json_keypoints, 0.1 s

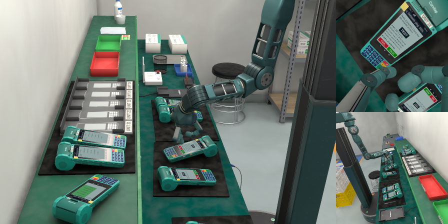R 397 91 99, 2 -9 -100, -61 78 -8, 9, tips 0 0 153, 17 10 113, -17 10 113. Base. Camera 385 1474 906, 5 -89 -44, -100 -6 3
{"arm": {"points": [394.2, 101.5, 218.3, 405.8, 79.5, 100.0, 387.9, 102.4, 97.6], "thumb": [0.0, -0.1, 152.9], "index": [16.7, 9.6, 112.7], "middle": [-16.7, 9.6, 112.7]}, "base": [0.0, 0.0, 0.000]}

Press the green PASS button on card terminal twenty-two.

{"arm": {"points": [398.3, 85.5, 196.8, 405.5, 58.7, 79.1, 387.9, 82.0, 76.4], "thumb": [0.0, -0.8, 153.1], "index": [16.9, 9.6, 112.7], "middle": [-16.9, 9.6, 112.7]}}
